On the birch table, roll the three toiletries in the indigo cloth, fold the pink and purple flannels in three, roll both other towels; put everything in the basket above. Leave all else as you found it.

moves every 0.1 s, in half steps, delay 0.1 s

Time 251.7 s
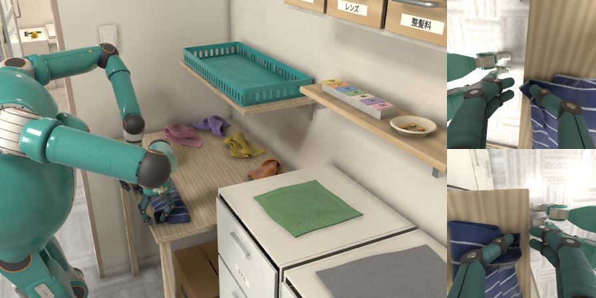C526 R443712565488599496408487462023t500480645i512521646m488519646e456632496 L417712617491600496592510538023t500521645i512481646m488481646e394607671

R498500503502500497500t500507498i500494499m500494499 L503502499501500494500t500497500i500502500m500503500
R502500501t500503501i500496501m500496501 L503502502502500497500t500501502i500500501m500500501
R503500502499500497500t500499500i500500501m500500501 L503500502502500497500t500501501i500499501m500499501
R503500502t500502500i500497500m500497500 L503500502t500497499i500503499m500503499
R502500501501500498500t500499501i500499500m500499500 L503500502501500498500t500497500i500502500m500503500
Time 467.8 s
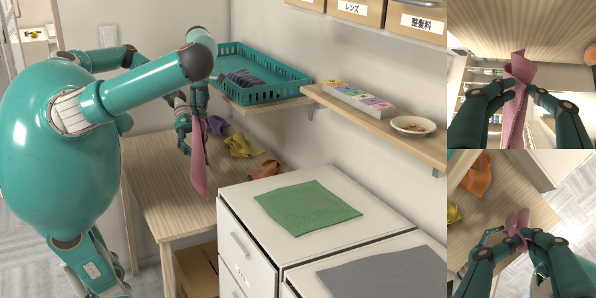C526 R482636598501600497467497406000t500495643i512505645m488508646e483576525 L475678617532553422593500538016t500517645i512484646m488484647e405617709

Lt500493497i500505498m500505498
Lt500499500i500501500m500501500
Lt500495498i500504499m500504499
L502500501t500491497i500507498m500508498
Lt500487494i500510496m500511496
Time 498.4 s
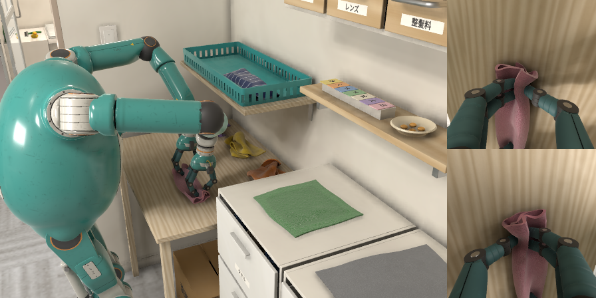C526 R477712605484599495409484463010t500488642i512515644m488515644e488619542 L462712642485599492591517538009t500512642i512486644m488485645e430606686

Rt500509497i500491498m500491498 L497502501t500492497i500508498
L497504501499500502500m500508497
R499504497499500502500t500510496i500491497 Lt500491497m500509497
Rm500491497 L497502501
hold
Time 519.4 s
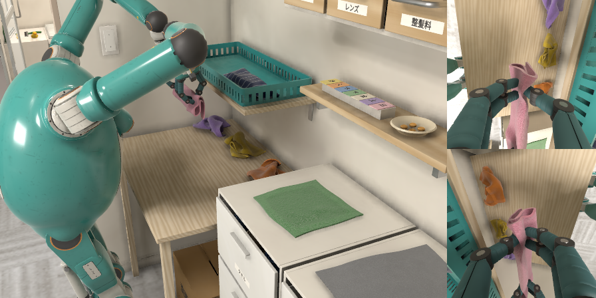C526 R475625618519594529412529463005t500490645i512513645m488512646e478566528 L459625655525595516589471536004t500510644i512489645m488490645e389548690

R501428527511498492500 L502428528507498490500
R505430531509498491500 L505430531506498492500
R510430536509498491500 L508430535507500490500
R509432537511498492500 L509434537507500490500e475506515
R511438538511498492500 L510438540507498490500e482510516
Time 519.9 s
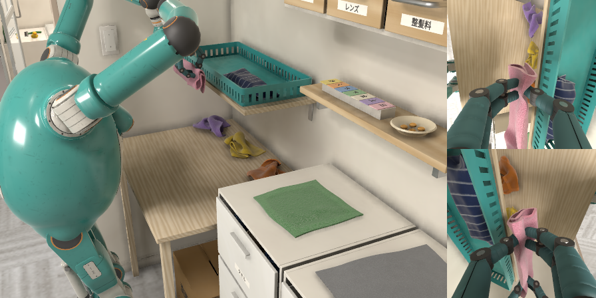C526 R476605627526589538415540465005t500490645i512513645m488512646e475560531 L461606664534591522585460535003t500510644i512489645m488490645e379547693

R512448541509498491500e488482525 L512448541507498490500
R513454542509498491500e486482524 L512454541507500490500
R513466542511498492500 L513466542507500490500
R513482542511496492500 L513482542507498490500
R517492543511496490500 L516492545507498490500
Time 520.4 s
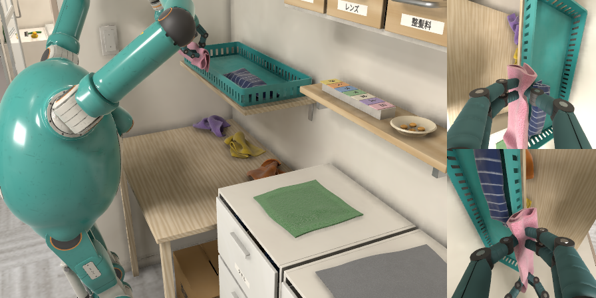C526 R479595637531584545419548467005t500490645i512512645m488512646e473557537 L464595674541587528581451533003t500510644i512489645m488490645e376548695

R518498546510496489500 L517498548505500489500
R520500551509496491500 L520500551505500489500
R523500555511496492500 L523500555505500489500
R526500557511496492500 L525500559505500489500
R530500558511496492500e497510539 L529500560505500489500t500488494
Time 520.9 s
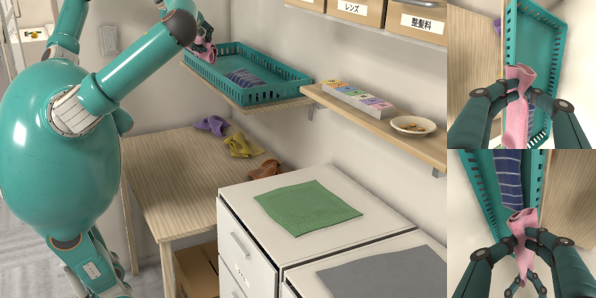C526 R486594653536576555425558469004t500490645i512512645m488511646e473561548 L471594690550580532575441530003t500510644i512489645m488490645e373554700

R532500559509496491500 L531500561505500489500
R533500560510496489500 L531500561503500488500
R534502558511496492500 L533502560503500488500
R535500557511496492500 L534500558505500489500
R536500555511496490500 L534500554505500489500
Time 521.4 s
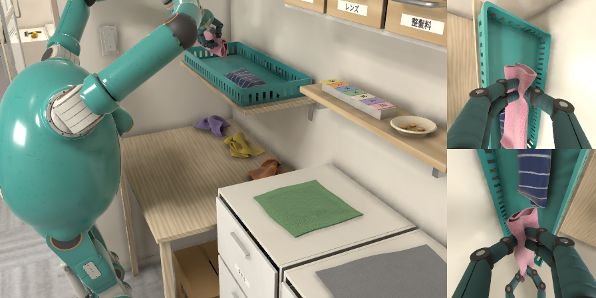C526 R494594668539568562430566471004t500490645i512512645m488511646e473564557 L479594706557574535569434528003t500510644i512490645m488490645e373557703

R535502552510496489500 L535502552505500489500e510506502
R540506552508496493500i500490497 L539506554504500491500
R543512554508496493500 L543512554502502490500
R549518556508496493500e487532551 L547522555502502492500
R550526557505496494500 L549526556502502492500
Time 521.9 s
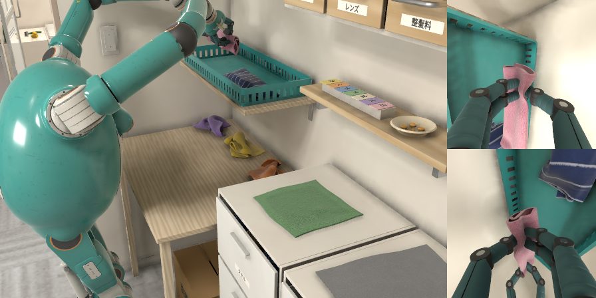C526 R507597685542560569437573474004t500490645i512511645m488511645e470574572 L491596722564568536563427525003t500510644i512490645m488490645e379561705

R547526551506496492500t500515492 L548528552502502490500
R543528545508498493500 L542528547502500490500
R533520533508498493500 L531522532502500492500
R521514521505496494500 L519514520502502492500
R509506509504498495500 L509506509
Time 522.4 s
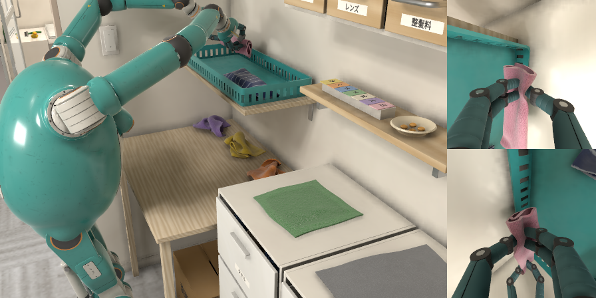C526 R517603696543554573443578476004t500490645i512511645m488511645e465585585 L502603733570562536558422523003t500510644i512490645m488490645e386567706

L503502504
R503500499
hold
hold
hold
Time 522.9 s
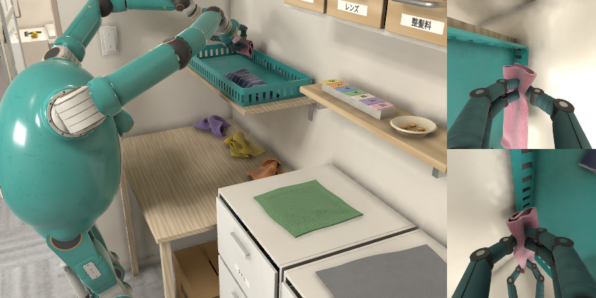C526 R518603697543553573443579477004t500490645i512511645m488511645e465585585 L502603734570561536557421523003t500510644i512490645m488490645e386567706

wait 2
R500502500 L500502500
R507516503503498499500 L506516505501500498500
R515532510504494497500 L515532511502500496500
R519546511504494497500 L518546513502500496500e517512501
R517548510505496498500 L516550512500500496500
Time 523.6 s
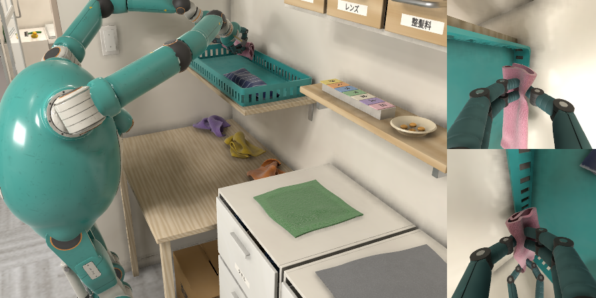C526 R520608698542551575444580477004t500490645i512511645m488511645e466590586 L504608735571560537556420522003t500510644i512490645m488491645e389569707

R508542506503498499500 L508542506
R501532503497502501500 L501532503499500502500
R498526499496504503500 L497526501498502504500
R496524498496504503500 L496526498496502505500
R493520497493506506500 L493522497495502506500
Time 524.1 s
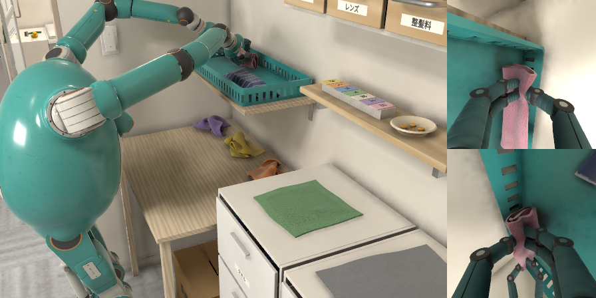C526 R521618699542552575443579477004t500490645i512511645m488511645e467595587 L506618736571561535556421523003t500510644i512490645m488490645e390572708

R488516497490508506500 L489516495496502509500
R482512496488508507500 L485512495496502509500
R479512492488508507500 L481512493493502510500
R479512492489508508500 L479512492493502510500
R479512492489508508500 L479512492493502510500
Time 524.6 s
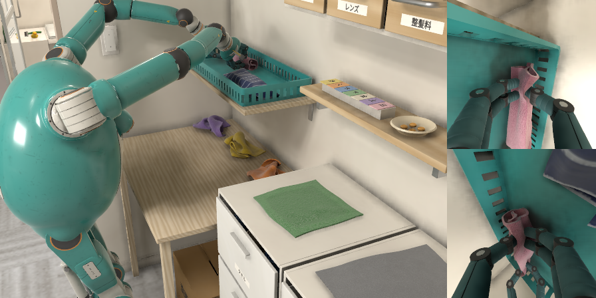C526 R517622697543561566437573474004t500490645i512511645m488511645e464593589 L502622735566568531563427526003t500510644i512490645m488490645e389573709

R479510492488508507500 L482512491493504510500
R483506494488508506500t500515493 L481510493493504510500
R486502496494504504500t500514494 L485504495
R488500497i500491497m500491497 L491498496497500501500
R494496495t500509496i500493498m500494498 L494496495t500492496i500506498m500506498
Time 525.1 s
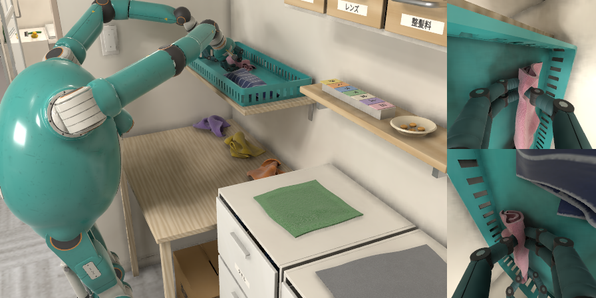C526 R512625696543569558432567471004t500490645i512512646m488511646e462592591 L497625733562574526569433528003t500510644i512490645m488490645e386573710

R495496497t500500499i500499500m500500499 L495494496t500501500i500499501m500499501
R493494497t500494500i500504501m500504501 L492492498t500506501i500495501m500495501
R491492496t500494500m500504501e503484493 L490492498t500508501i500493501m500492501
R489490495499502502500t500490500i500508501m500508501e501480494 L489490495t500510501i500490501m500490501
R484490492497502501500i500505500m500505500 L486490493499500502500t500506501i500495501m500494501
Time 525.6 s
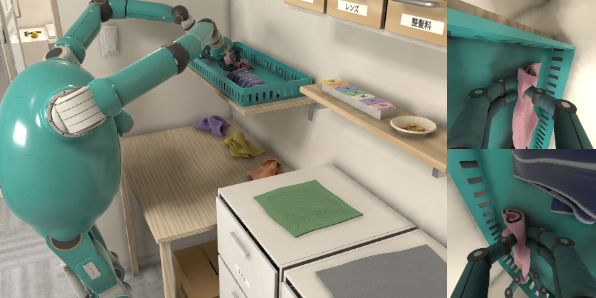C526 R510623695543569558432567471012t500485645i512514646m488515647e463589589 L495623732562574525569433528012t500515645i512486646m488486646e385572710

R482492491496502503500t500492500i500507500m500507500 L481492493t500507500i500494500m500494500e489490499
R483480494t500496500 L484480492499500502500t500504500i500496500
R485464495499500502500 L486466493i500497500
R489452495 L490452493499500502500t500501500
R494448495499500502500 L492448494498500504500
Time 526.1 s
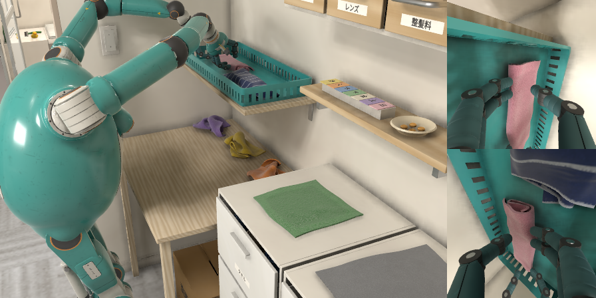C526 R506616693543571557430565471029t500476645i512522647m488523647e462583587 L490617730561575525570434529030t500524645i512478646m488478646e380569709

R494454495498500504500 L495456496
R497474496 L499474497
hold
L500500500
hold
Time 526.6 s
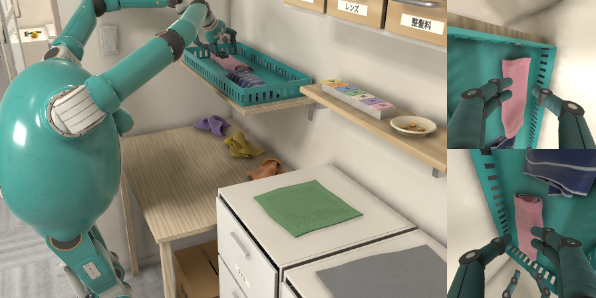C526 R505609692541572556429564471030t500476645i512523647m488523647e460581588 L489609729560577524571436529030t500524645i512477647m488477646e380567709

R499498497t500498500i500502500m500502500 L498498499t500502500i500498500m500498500
R494490480 L488492492502500501500
R489482457499500502500t500497500i500503500m500503500 L475482484t500503500i500496500m500497500
R482474430500500504500 L458472471502498501500
R477470414t500497500i500503500m500503500e546452402 L450466465504498502500t500503500i500496500m500496500
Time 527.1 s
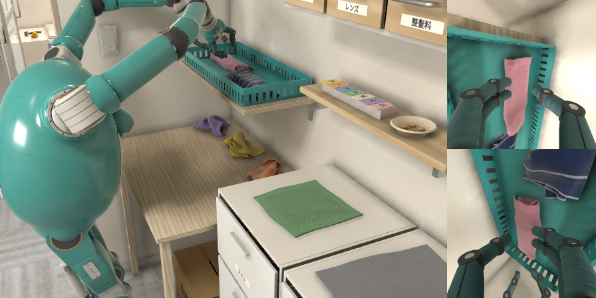C526 R503606685541572556429564471034t500474646i512525647m488525647e468575577 L485606726559576525571436529034t500526645i512475647m488475646e375566709

R479472424500498504500i500503500e530460417 L456470470504498502500i500498500m500497500
R484480446 L467480480
R493492472 L485492490
R499500493
hold
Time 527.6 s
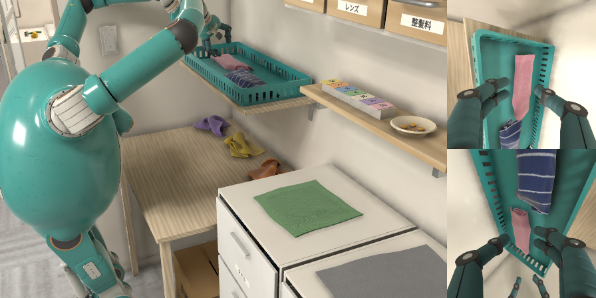C526 R499601670539573557427562470039t500471646i512528647m488527647e473569563 L477601721558576528571435529040t500529645i512472647m488472646e368565709

L500498500
hold
hold
R506500487499500502500 L511502492496500505500
R512498470497502501500 L522504482494502508500
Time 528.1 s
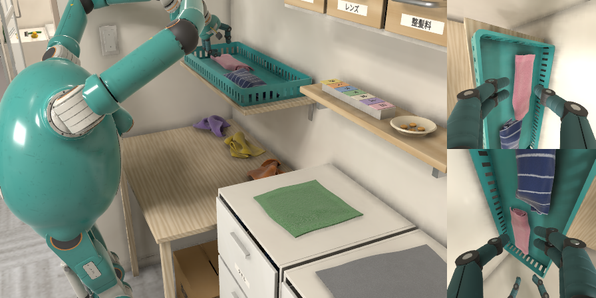C526 R499600670539573556427562470039t500471646i512528647m488527647e473569562 L477600720558577527571436529040t500529645i512472647m488472646e370564708

R521498450497502501500 L540506468491502509500
R526496437496500503500 L554508457491502509500e560480475
R528496431 L564512449491504509500
R526498435496502503500e514496442 L568512446492504507500
R520496448e505492456 L567514452492502507500
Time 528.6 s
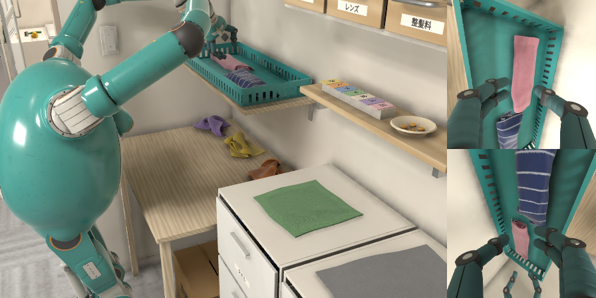C526 R505600655538575554426560469039t500471646i512528647m488528647e478568548 L490603709552584519577445532040t500529645i512472647m488472646e388561702

R514496467497502501500 L566516458491502509500
R508500484 L569516466491502509500
R503504495499500502500 L575522472491502509500
L579524478491502509500
L576524481492502507500
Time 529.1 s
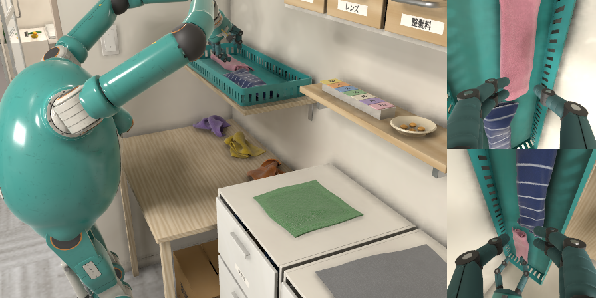C526 R508599648538576553425559469039t500471646i512528647m488528647e479568543 L510608699544589511583455534040t500529645i512472647m488472646e413566690

L562524485492502507500
L542526491492502507500
L520528496496500505500
L505526503
L498522504
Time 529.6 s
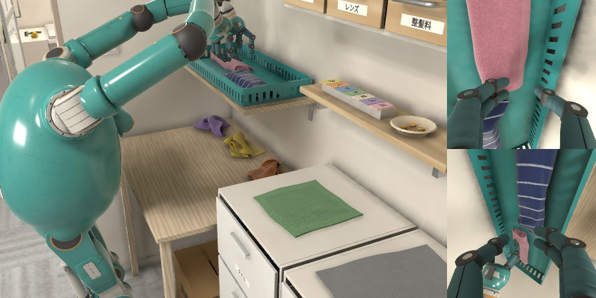C526 R508599648538576553425559469039t500471646i512528647m488528647e478568544 L522616695538593505586463535040t500529645i512472647m488472646e427577679

L495520502
R502500501 L492512498
L489508495
R500500500 L483504494
L479504492
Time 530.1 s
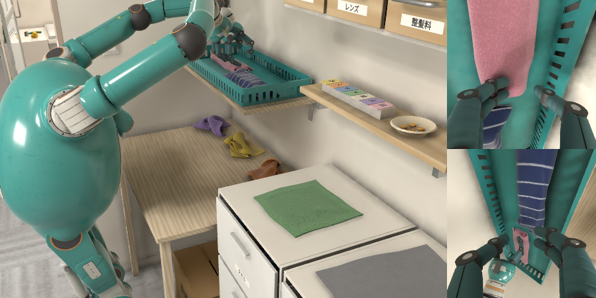C526 R508599648538576553425559469039t500471646i512528647m488528647e478568544 L520620695538592505586463536040t500529645i512472647m488472646e423575685

L479504492
L480504491
L484506492
L486508493
L488510497
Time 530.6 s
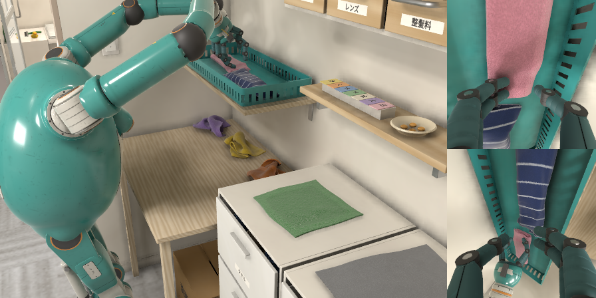C526 R508599648538576553425559469039t500471646i512528647m488528647e478568544 L515621693538592505586462536040t500529645i512473647m488472646e418572689

L494506499
L498496499i500499500
L500484500
L501470498i500498500
L501462498
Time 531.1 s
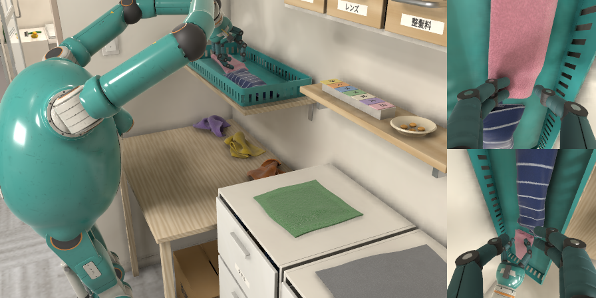C526 R508599648538576553425559469039t500471646i512528647m488528647e479568544 L513620693538592505586463536039t500529645i512473646m488472646e416571689

L500466500
L500476500
L500486500
L500496500
hold
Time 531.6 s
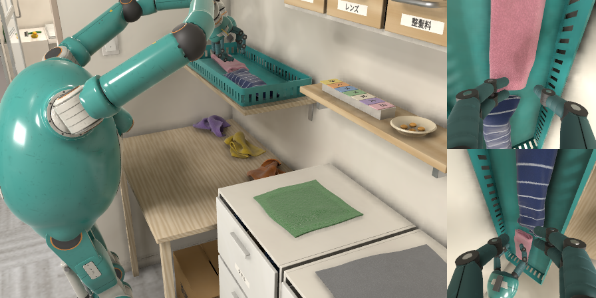C526 R508599648538576553425559469039t500471646i512528647m488528647e478568544 L513613692538592505586463536040t500529645i512472646m488472646e417569688

hold
R484498483497500505500 L486478498504496497500
R468494465495500511500 L469456494505492494500
R452490451494500513500 L452446493506492492500e442450515
R448494447494500513500 L443454490507492494500
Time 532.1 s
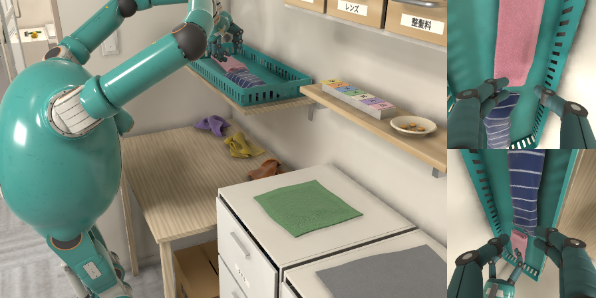C526 R501598641533580550422553468040t500471646i512528647m488528647e478566538 L507605692542590510582458538040t500529645i512472646m488472646e409562690

R455498450497500512500 L437472488503492499500
R464502459498500508500 L438492486501490503500
R468504465498498508500e497494463 L432502485500490504500
R468502465500498509500 L425500480500490504500
R468504465500498509500 L422500478498490504500
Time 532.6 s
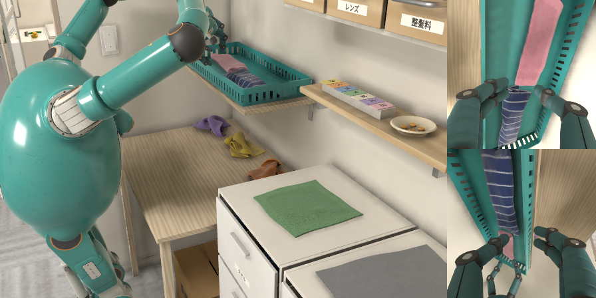C526 R492598631526583549418546466040t500471646i512528647m488528647e478565529 L491602688540590515579458544040t500529645i512472646m488472646e396556694

R469506468498498508500 L420498478498490504500e440482514
R473508469498498508500 L421502480500490504500
R474508470500500509500 L425502480500490504500
R478512472499500511500 L433504484500488504500
R481512475498498508500 L438502486500488504500
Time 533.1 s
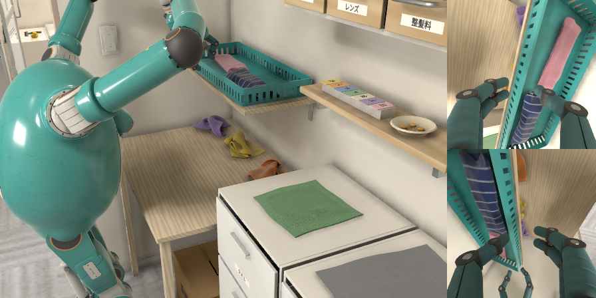C526 R483600622519585550415540466040t500471646i512528647m488528647e477566520 L469602682536591518576460552040t500529645i512472646m488472646e379553698

R487510476498498508500 L449502491500490504500
R489512477500498509500m500501500 L460504496500490504500
R491516478500498509500 L467512500500488504500
R493522477502498510500t500499500 L475520501500488504500t500501500m500499500
R495528478502498510500 L479534503501488503500e489502504
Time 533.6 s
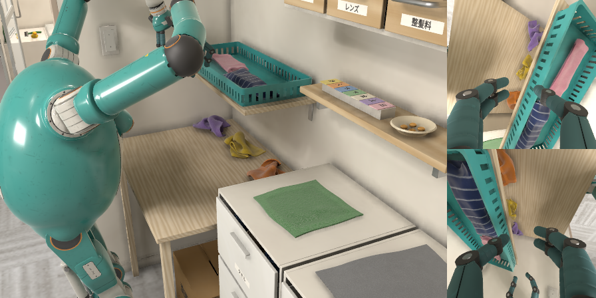C526 R480605614511586550412532464040t500471646i512528647m488528647e478570512 L456605681530592523570462560040t500529645i512472646m488472646e371553701

R496536476502498510500i500501500 L479548503501488503500e491504505
R498540477502498510500e498518468 L478558505501488503500e497508507
R498546477502500510500t500499500m500501500 L481568507501488503500t500501500i500499500m500499500
R497546479503500508500 L483572508502488501500
R500556482502498510500i500501500 L483582508501488503500
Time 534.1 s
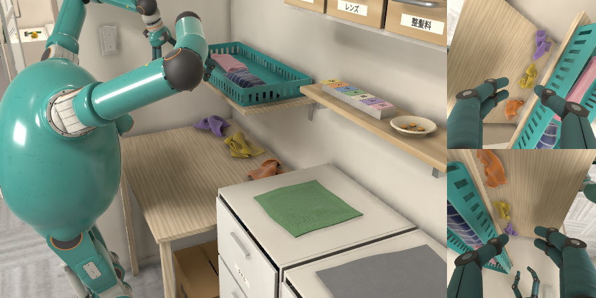C526 R478617608502585552410525464042t500470646i512529647m488529647e478576503 L450622683526593527563462568042t500530645i512471646m488471646e371556703

R501552485502498510500 L484578510501488503500
R500552487503498508500t500499500m500501500 L487578514501486503500t500501500i500499500m500499500
R501550489503498508500 L489574515499486502500
R499548493502498510500 L490568515500488500500
R501546498504498511500e503522488 L493564519501488498500
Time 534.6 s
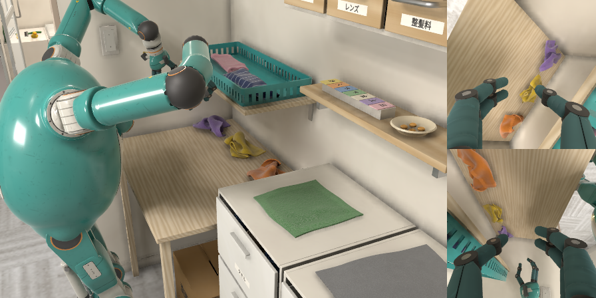C526 R478629605495584554409519463043t500469646i512530647m488530647e479583499 L447641686521593530556463575044t500531645i512470646m488470646e375561705

R500546500508500511500i500501500e502522487 L495562524502486496500t500501500i500499500m500499500e512530517
R500546500509500509500 L498560528501488494500e507542523
R499546502508498511500 L502560532502488492500i500499500m500499500e508542521
R498546504508498511500 L504560537502486492500
R500546504508498511500t500499500m500501500 L508558539502486492500t500501500i500499500m500499500
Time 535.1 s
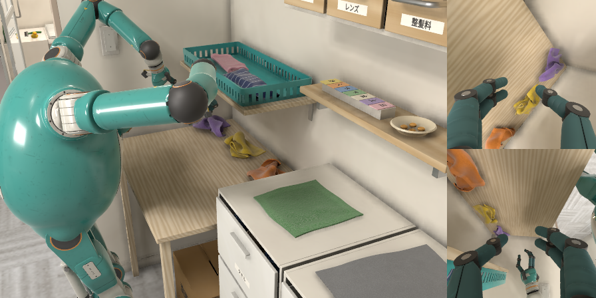C526 R478643606485578560408512463044t500469646i512530647m488530647e480592496 L447660695522591534543460581045t500532645i512469646m488469646e379571711

R501546503508500511500 L510558540502486492500
R500542504509500509500 L511554543501488494500t500501500i500499500m500499500e508540515
R497538505509498509500 L512550541501488494500e506540516
R497536505508498511500 L513546544500486491500e509530509
R497536507509500509500 L518542546499486488500e508524506
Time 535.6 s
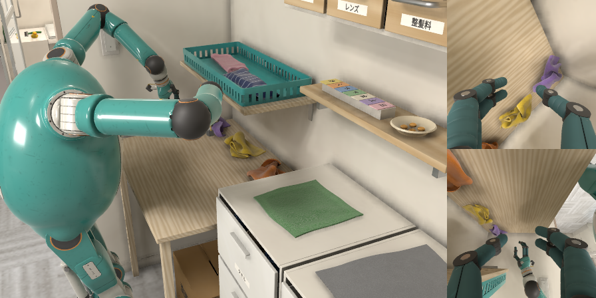C526 R478654607478572566408506462045t500468646i512530647m488530647e481600495 L450674705523590537531457585047t500533645i512469646m488469646e381579714

R498534508510500507500 L523540551499488488500t500501500i500499500m500499500
R498534510509500509500 L526542557499488488500
R496532514509500509500 L532540559497488488500
R496530514508500506500 L533536557497488488500
R497526512508500506500 L531530552498488486500t500501500i500499500m500499500
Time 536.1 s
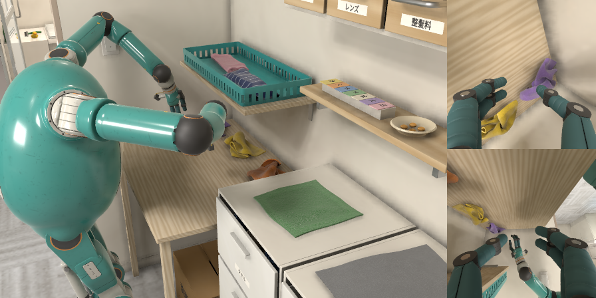C526 R477664610472564572407502462045t500468646i512530647m488530647e482612495 L458686722529588539514457589049t500533645i512468646m488468646e385588716

R498520510510500507500 L524520538498488486500
R499514506510500507500e498522499 L515512525499488488500
Re498510499 L507506512
hold
hold
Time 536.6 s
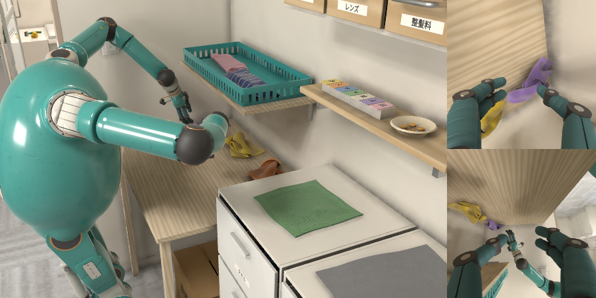C526 R476666612469558576407500462045t500468646i512530647m488530647e481617495 L462689728533586540503457590050t500534645i512467646m488467646e386592716

hold
L506502501504512502500t500501500i500498500m500498500
L516504503507522503500t500503500i500497500m500497500
L529506505511526505500e523500493
L539508507511526505500t500503500i500497500m500497500e534502489
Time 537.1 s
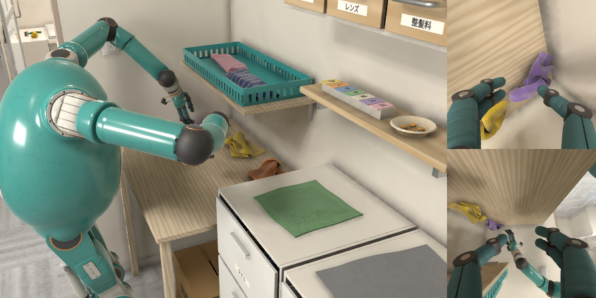C526 R476667612469558576407500462045t500468646i512530647m488530647e481617495 L465690729536584540516452586054t500536645i512465646m488465646e388592716

L547510509509526504500e534508489
L549512510509526504500t500503500i500497500m500497500e536512488
L544516510511526505500t500502500e536514489
L542516509512526503500e533514487
L539518512508522502500e530518488
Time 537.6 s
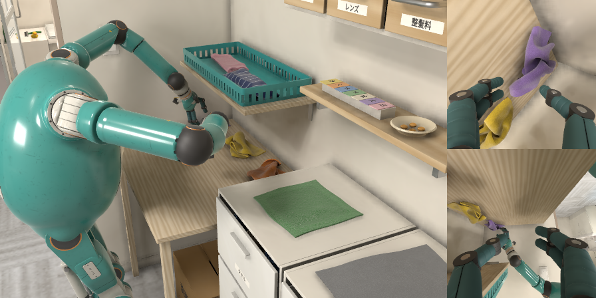C526 R476667612469558576407500462045t500468646i512530647m488530647e481617495 L478694731542582538539446574060t500539645i512462646m488462646e398596712

L536524513505518503500e524528491
L532538513505516504500e525542494
L533536514505514503500e527540490
L532536513505514503500
L529534509505514503500
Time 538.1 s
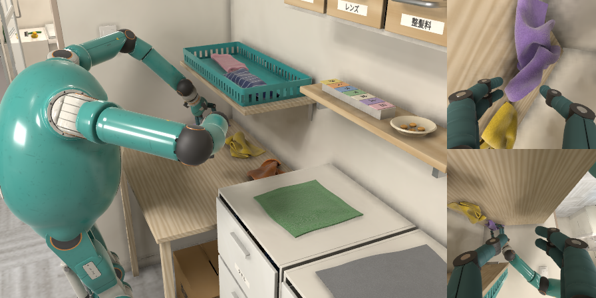C526 R476667612469558576407500462045t500468646i512530647m488530647e481617495 L488702735545582536552444564060t500539645i512462646m488462646e406605709

L519530507505514504500
L511520505505514504500t500497500i500503500m500503500
L505512504t500496500
L502506501t500497500
L500502500t500498500
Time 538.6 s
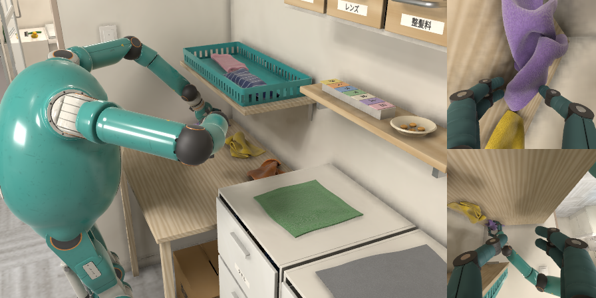C526 R476667612469558576407500462045t500468646i512530647m488530647e481617495 L491708736546582534559443558055t500536645i512464646m488464646e409609707

L500502500t500491498i500507499m500507499
L500502500500502500500t500485497i500512498m500512498
L500502500t500483496i500513498m500513498
Lt500486497i500512498m500512498
Lt500489498i500510499m500510499
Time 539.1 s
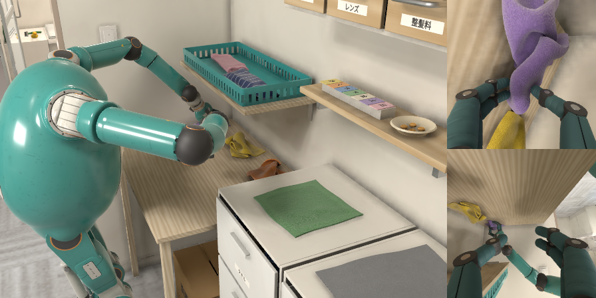C526 R476667612469558576407500462045t500468646i512530647m488530647e481617495 L491708736546582534559443557026t500520642i512477644m488477644e409610707

Li500508499m500508499
L500502500i500506500m500506500
Lt500499501
L500502500t500501502i500501501m500500501
hold
L500502500i500500501m500499501
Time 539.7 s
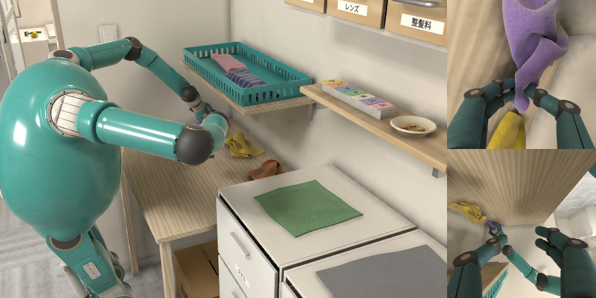C526 R476667612469558576407500462045t500468646i512530647m488530647e481617495 L491709736546582534559443557015t500515643i512484645m488484645e409610707

Lm500501501
Lt500494498i500505499m500505499
L500502500t500489496i500509497m500509497
Lt500489496i500510497m500509497
Lt500491497m500507498
Lt500492498i500508498m500506499
hold
L500502500t500491497i500509497m500506498
Lm500507498
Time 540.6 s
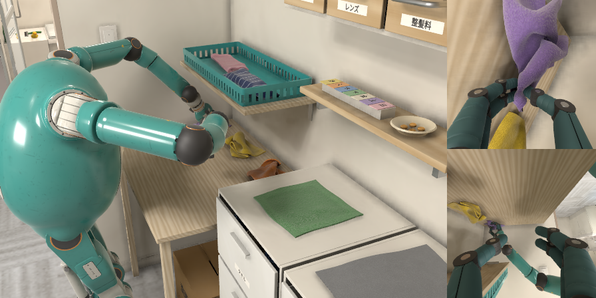C526 R476667612469558576407500462045t500468646i512530647m488530647e481617495 L491709736546582534559443557003t500509643i512488645m488490644e409610707

Lt500490496i500510497
hold
L500502500m500508498
Li500510496m500508497
Lt500489495i500511496
Lm500508497
hold
L500500500
L495490496499500502500
L487480490500502504500
L477466483502504505500e472470518
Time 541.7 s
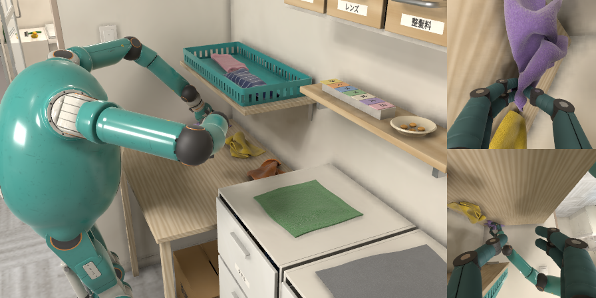C526 R476667612469558576407500462045t500468646i512530647m488530647e481617495 L490708735546583533560444557003t500509643i512489646m488491645e409610707

L472454476500504504500
L466448473499504506500
L466448468499504506500
L465452466498506508500m500509496
L466454464496506509500
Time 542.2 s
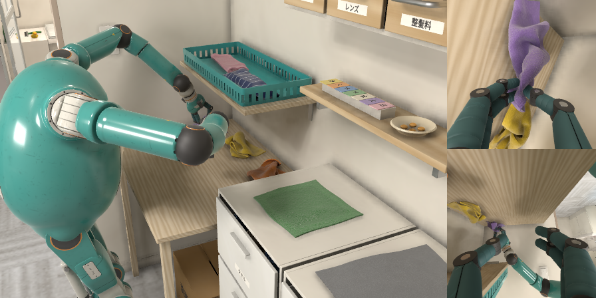C526 R476667612469558576407500462045t500468646i512530647m488530647e481617495 L480694727542585531566448554002t500509643i512489646m488491645e398596712

L466456460495506511500
L467456453495508511500t500489495e476456500
L466454451495508511500e477456498
L465454448495508511500
L466456446495508511500
